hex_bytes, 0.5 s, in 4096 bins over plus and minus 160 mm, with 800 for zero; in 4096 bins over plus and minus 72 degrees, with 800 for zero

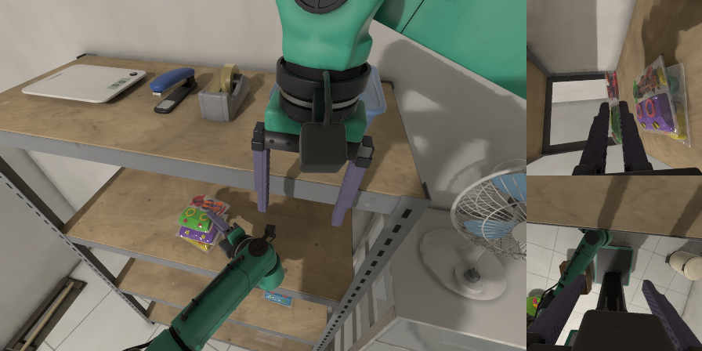R 45 238 191, 0 100 0, 97 0 -24, 80. L -141 555 413, -65 17 74, 16 98 -9, 13. Camera 656, 0 69 72, 100 0 0

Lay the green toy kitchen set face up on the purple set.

8048048018008008000008169438F076F73078DB27
